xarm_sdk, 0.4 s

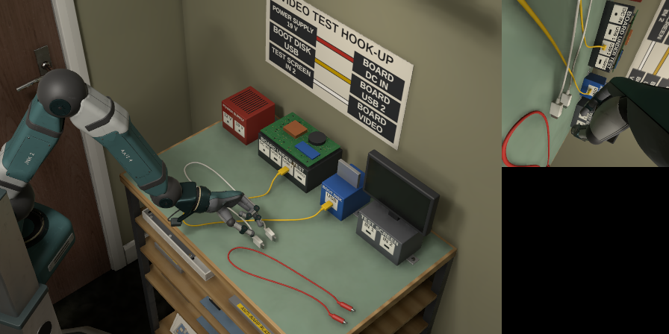R 276 -520 64, -23 -84 -49, 97 -26 -1, 11, tips 15 29 124, 15 65 125, 7 44 74. Base. Camera -802 -910 1382, 67 25 -70, 34 -94 0
arm.set_servo_cartesian([276.1, -519.8, 64.2, -178.4, 60.9, 76.2])
arm.set_gripper_position(94)
arm.move_thumb(14.9, 28.9, 124.1)
arm.move_index(15.1, 65.3, 125.5)
arm.move_middle(6.6, 43.7, 74.2)
base.move(0.0, 0.0, 0.0)

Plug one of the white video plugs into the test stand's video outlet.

arm.set_servo_cartesian([282.6, -523.4, 48.4, -179.5, 61.1, 75.5])
arm.set_gripper_position(92)
arm.move_thumb(14.9, 28.9, 124.2)
arm.move_index(15.4, 65.0, 125.5)
arm.move_middle(6.6, 43.9, 74.3)
base.move(0.1, 0.0, 0.0)
